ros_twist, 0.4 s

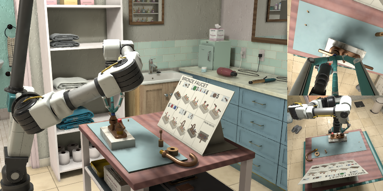R 447 -28 144, 0 0 -100, -23 -97 0, 0, tips 0 -5 200, 5 3 201, -5 3 201. Base. Camera -34 -1403 581, 41 88 -25, 91 -42 -1

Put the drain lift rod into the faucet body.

twist: {linear: {x: 0.050, y: -0.065, z: 0.045}, angular: {x: 0.00, y: 0.00, z: 0.00}}
gripper: {position: 0.026}
thumb: {thumb_x: 0.000, thumb_y: -0.052, thumb_z: 0.004}
index: {index_x: 0.052, index_y: 0.032, index_z: 0.005}
middle: {middle_x: -0.051, middle_y: 0.031, middle_z: 0.006}
cmd_vel: {linear: {x: 0.000, y: 0.000}, angular: {z: 0.000}}
